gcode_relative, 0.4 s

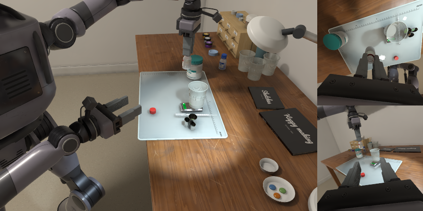R 349 258 149, 14 99 1, 99 -14 -1, 52. L 323 593 191, -1 0 -100, 26 -97 0, 17. Camera 791 -167 606, -50 63 -60, 78 63 0

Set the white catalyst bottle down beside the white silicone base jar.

T1 G91 G1 X-0.1 Y-0.3 Z0.1
T2 G91 G1 X-9.2 Y47.7 Z-62.5 A0.0 B-0.2 C2.6 S11.6
